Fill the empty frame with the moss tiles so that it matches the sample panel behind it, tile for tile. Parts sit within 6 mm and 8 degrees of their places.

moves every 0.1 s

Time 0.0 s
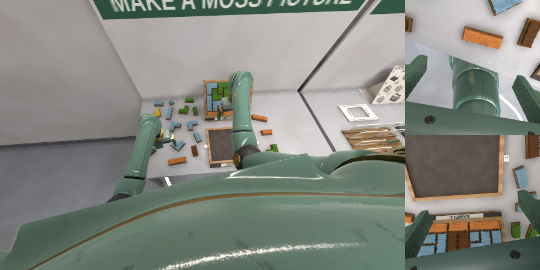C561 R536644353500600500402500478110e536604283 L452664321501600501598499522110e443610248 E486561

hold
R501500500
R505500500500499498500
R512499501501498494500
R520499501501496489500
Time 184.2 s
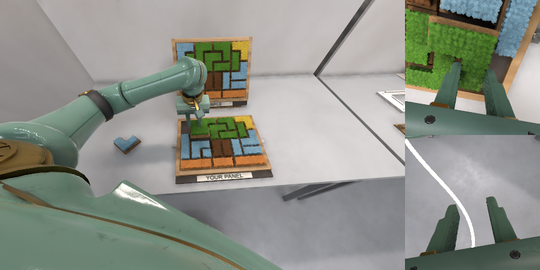C555 R622591216501600500568500573036e606545145 L493609338501600499400500495029e423570325 E526554

L499509500
L499513499
L500514499
L500514500e502512494
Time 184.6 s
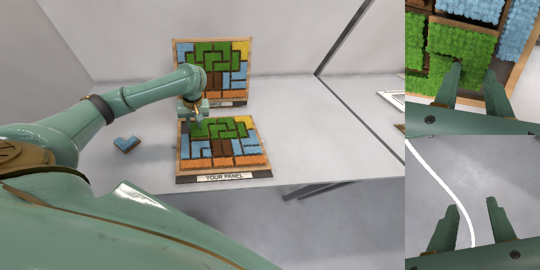C555 R622591216501600500568500573036e606545145 L493614338500600499400500495029e423574323 E526554

L500512500501500500500e502511494
L500508498e501508496
L501505497
L501503498
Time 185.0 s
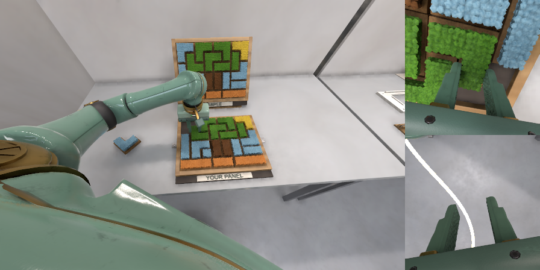C555 R622590216501600500568500573036e606545145 L493618338500600500400500495029e424577322 E526554

L500502499
hold
L500501500
hold
hold
L500500500
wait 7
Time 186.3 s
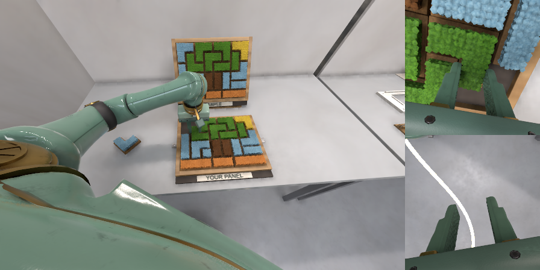C555 R622590216501600500568500573036e606545145 L494618338500600500400500495029e424577322 E526554

L500500500500500500515
hold
L500498500
L503492501500500500489
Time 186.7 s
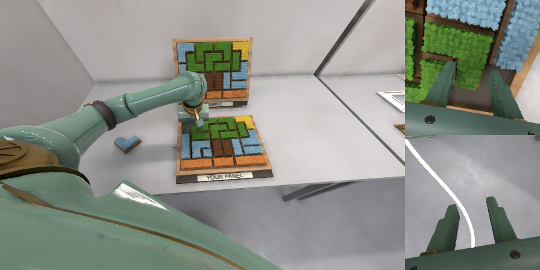C555 R622590216501600500568499573036e606545145 L493618337500600499400500495042e424577322 E526554

L503485501
L502482500500499499500
L496484499500496499500
L488491497500489500500
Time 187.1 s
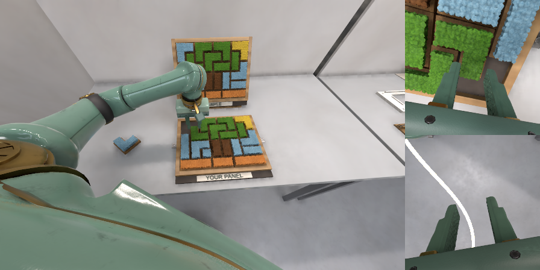C555 R622590216501600500568500573036e606545145 L492611337500600499400500491031e423572324 E526554

L480497495500481500500
L468500494500471500500
L459500492500464500500
L454500491500459501500e456484482
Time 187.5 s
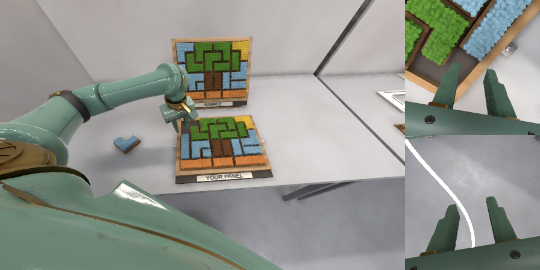C555 R622590216501600500568500573036e606545145 L480611335500600500411500455031e410567321 E526554

L453499490499457501500e456481478
L453500490499456500500
L452500490500456500500
L451500490500455500500
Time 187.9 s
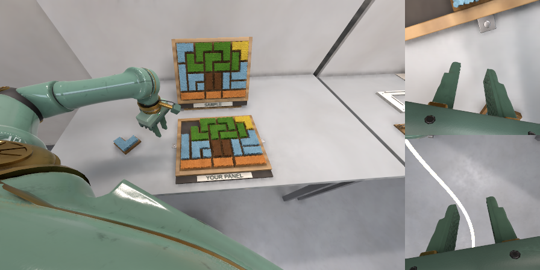C555 R622591216501600500568500573036e606545145 L458611331501600500464500407031e391558310 E526554

L452499490499456500500
L452499490499456500500
L453500490499457501500
L453502490500457501500
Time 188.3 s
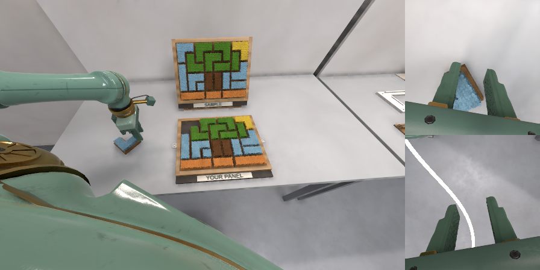C555 R622591216501600500568500573036e606545145 L438612327500600499528499404031e377538296 E526554

L454504490500458500500
L458505491500462500500
L464506493500467500500e496475478
L475506495500477500500
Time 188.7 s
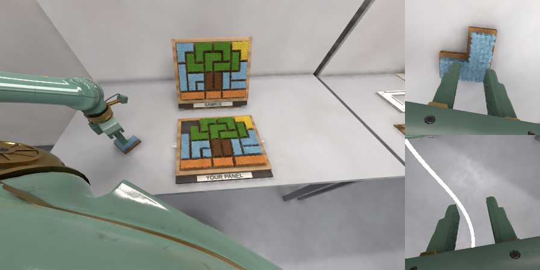C555 R622591216501600500568500573036e606545145 L421614324501600499573499432031e373522285 E526554

L485505497500486500500
L493502498
hold
hold
hold
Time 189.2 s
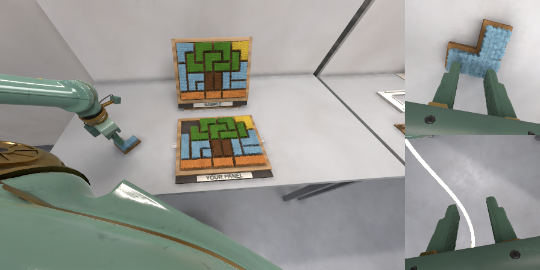C555 R622590216501600500568500573036e606545145 L419615323501600499578499438031e373520283 E526554

L501501500500500500540
L501501500500500500540
L501502500500500500540
L500504500500500500521
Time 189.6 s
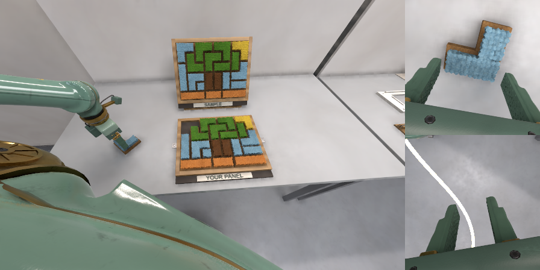C555 R622590216501600500568500573036e606545145 L419616323501600499578499438089e373520283 E526554

L500508500
L500511500
L500510500
L500508500
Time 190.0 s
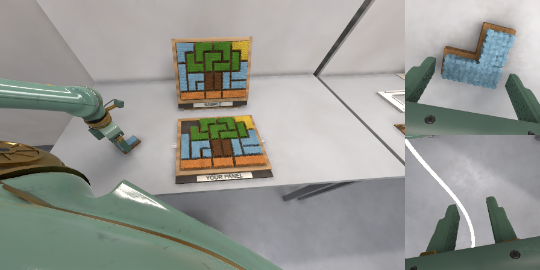C555 R622590216501600500568500573036e606545145 L419620323501600499578499438090e373523285 E526554

hold
hold
hold
L500500499500500500460
L500500499500500500460
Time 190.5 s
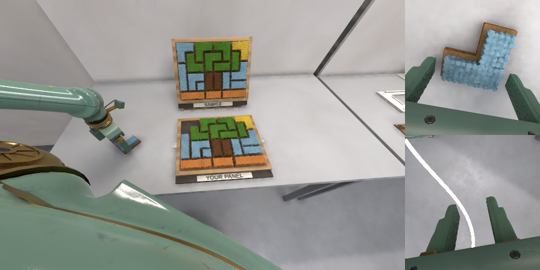C555 R622590216501600500568500573036e606545145 L419620323501600499578499438082e373523285 E526554

L500500500500500500460
L500499500500500500490
L500495500500500500490
L500488500500500500490
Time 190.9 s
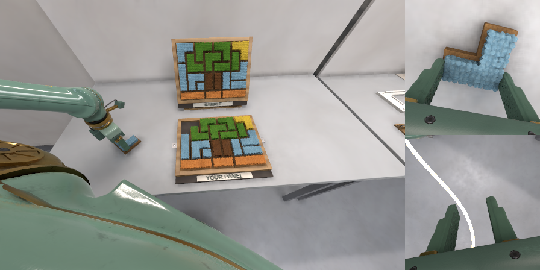C555 R622590216501600500568500573036e606545145 L419620323501600499578499438069e373523285 E526554

L500480500
L501472500500501500500
L506473502500506500500
L513480505499514500500
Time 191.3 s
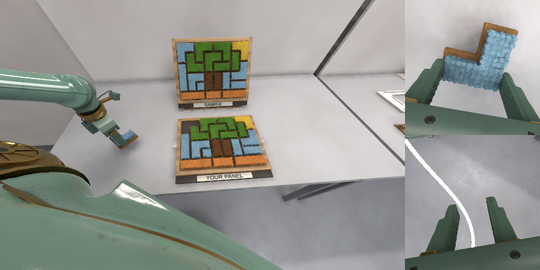C555 R622590216501600500568500573036e606545146 L420610324500600500576499435069e373518282 E526554

L523489510499523500500
L532495513500533500500
L539499515500539499500
L542500516500542499500
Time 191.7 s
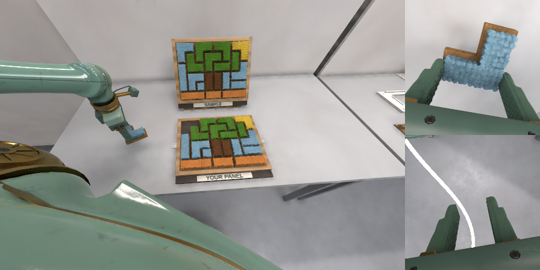C555 R622590216501600500568500573036e606545145 L432607328500600499541499409069e375529291 E526554

L544500517500544500500
L544500518501543500500e523553535
L544500517501543500500e531546535
L544500517501544500500e536541533
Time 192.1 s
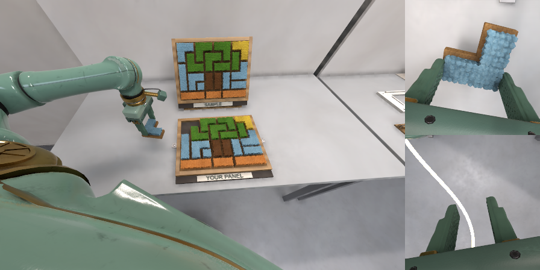C555 R622590216501600500568500573036e606545145 L451607336500600499477499403069e385551306 E526554

L543500516500544500500
L543500517500544499500
L543500517501543499500
L544502517501544499500
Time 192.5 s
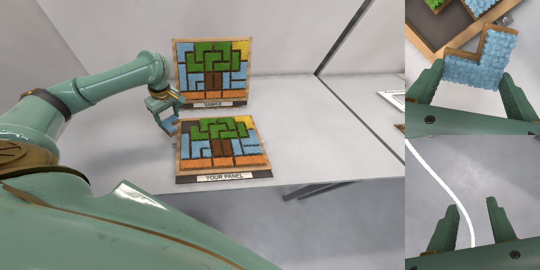C555 R622590216501600500568500573036e606545145 L470607343500600498422499437069e403564318 E526554

L541503515501541500500
L536504514501536500500e540519511
L527505511501528499500
L518505507500518499500
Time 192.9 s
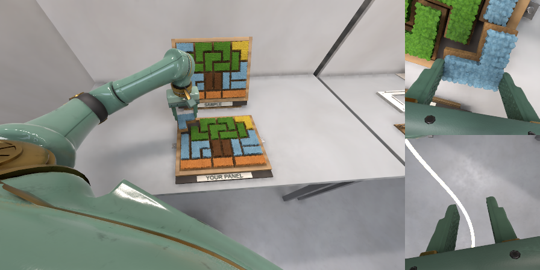C555 R622591216501600500568500573036e606545145 L485608348500600499401500486069e420572323 E526554

L509503503500509500500
L503501501501504500500
hold
hold
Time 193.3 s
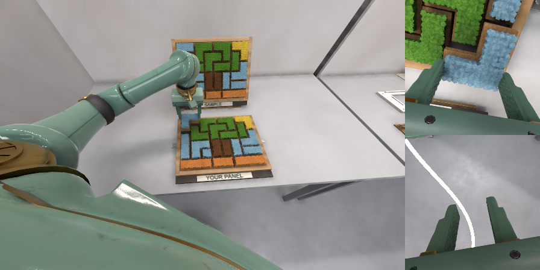C555 R622591216501600500568500573036e606545145 L488609349500600500400500495069e423573324 E526554

hold
hold
hold
L499500500
hold
L499499500
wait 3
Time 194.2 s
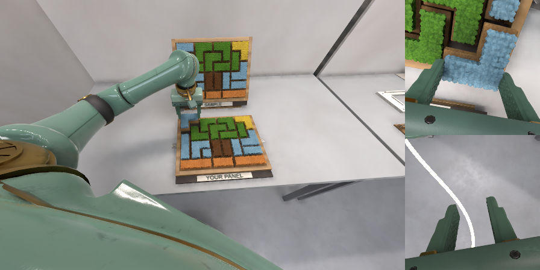C555 R622591216501600500568500573036e606545145 L488609349500600500400500495069e422573324 E526554

L500502500
L499505500
L499506500
L500505500
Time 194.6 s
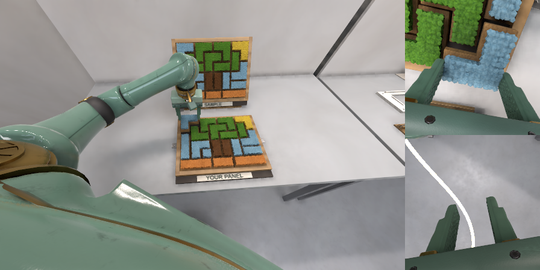C555 R622591216501600500568500573036e606545145 L488611349500600500400500495069e422574323 E526554

L500505500
L500506499
L500506499
L500505500
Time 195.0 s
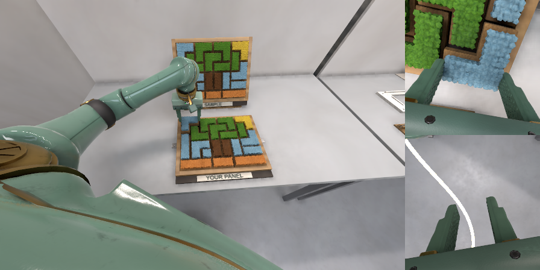C555 R622591216501600500568500573036e606545145 L488614349500600500400500495069e423576322 E526554

L499505500
L499505500
L500505500
L500505499
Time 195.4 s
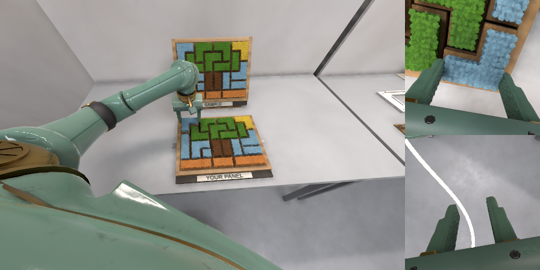C555 R622591216501600500568500573036e606545145 L488616350500600500400500495069e423577321 E526554

L500506499
L500506500
L499505500
hold
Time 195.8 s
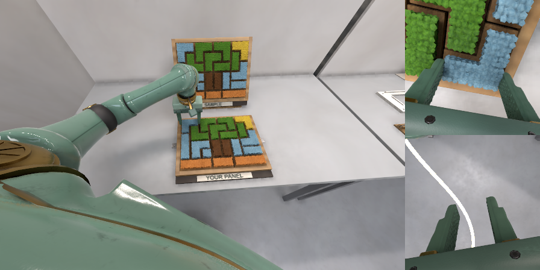C555 R622591216501600500568500573036e606545145 L488618349500600500400500495069e423579320 E526554

hold
L500500500
hold
L500500500499500500514
hold
L500499500
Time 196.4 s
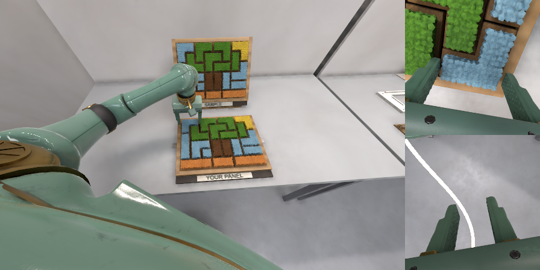C555 R622591216501600500568500573036e606545146 L487618350500600499400500495082e423579320 E526554

L502492500500500500490
L502484500
L500481500
L495482499e496491504
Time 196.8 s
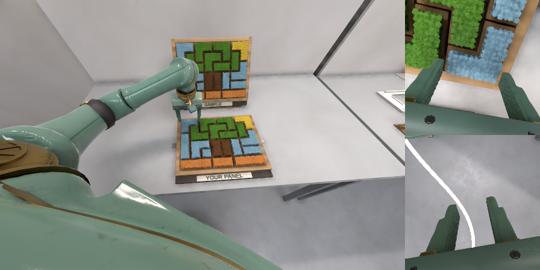C555 R622591216501600500568500573036e606545145 L487613350500600499400500495072e422575322 E526554

L486485500
L475487500
L461485501
L450483500
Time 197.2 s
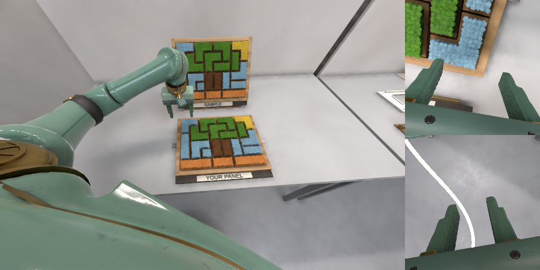C555 R622591216501600500568500573036e606545145 L477607350500600499400500495072e413571321 E526554

L444480500
L442479501
L441478501e457474475
L442479500e460471473
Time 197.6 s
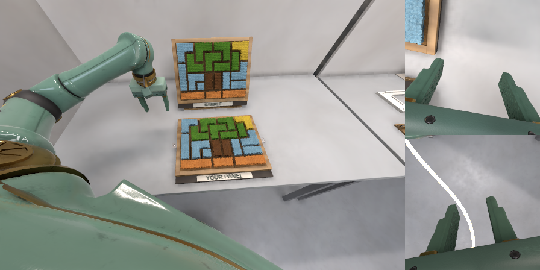C555 R622591216501600500568500573036e606545145 L456600351501600499400501495072e394560312 E526554

L448481500e466470474
L456483501
L468487501
L480492500
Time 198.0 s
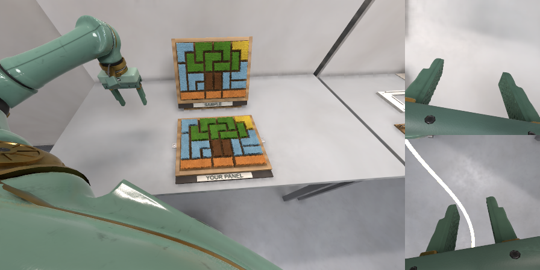C555 R622590216501600500568500573036e606545145 L435591351501600499400501495072e382548303 E526554

L492496500
hold
hold
hold
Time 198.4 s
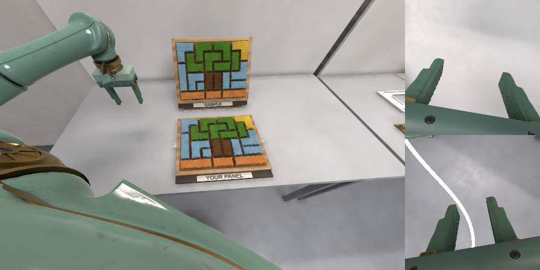C555 R622590216501600500568500573036e606545145 L433590351500600499400500495072e381546302 E526554

hold
hold
hold
hold
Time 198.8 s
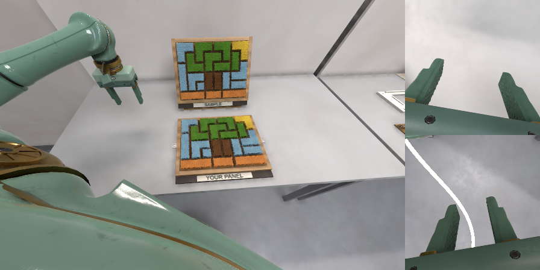C555 R622590216501600500568500573036e606545145 L433590351500600499400500495072e381546302 E526554

hold
hold
hold
hold
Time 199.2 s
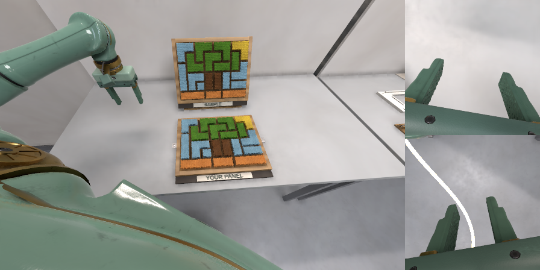C555 R622590216501600500568500573036e606545145 L433590351500600499400500495072e381546302 E526554

done
